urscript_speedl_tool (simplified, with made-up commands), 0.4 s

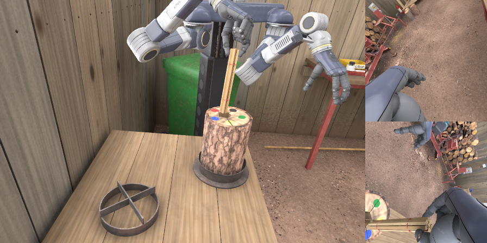R 160 151 709, -14 87 -47, 96 0 -28, 10, tips 17 29 124, 15 64 125, 7 45 62, -10 43 56, -22 42 51. L 479 283 742, 0 100 0, -45 0 89, 96, tips 15 12 123, 21 -106 124, 4 -106 125, -13 -107 122, -28 -104 102. Base. Camera 586, 2 48 87, 100 -5 0

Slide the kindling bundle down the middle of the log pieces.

right: speedl(in_tool([0.003, 0.001, 0.002, -0.01, 0.03, 0.00]), a=5)
right: rq_move(255)
right: set_thumb([0.000, 0.000, 0.000])
right: set_index([0.000, 0.000, 0.000])
right: set_middle([0.000, 0.000, 0.000])
right: set_ring([0.000, 0.000, 0.000])
right: set_little([0.000, 0.000, 0.000])
left: speedl(in_tool([0.000, 0.000, 0.000, 0.00, 0.00, 0.00]), a=5)
left: rq_move(0)
left: set_thumb([0.000, 0.000, 0.000])
left: set_index([0.000, 0.000, 0.000])
left: set_middle([0.000, 0.000, 0.000])
left: set_ring([0.000, 0.000, 0.000])
left: set_little([0.000, 0.000, 0.000])
set_base([0.000, 0.000, 0.000])
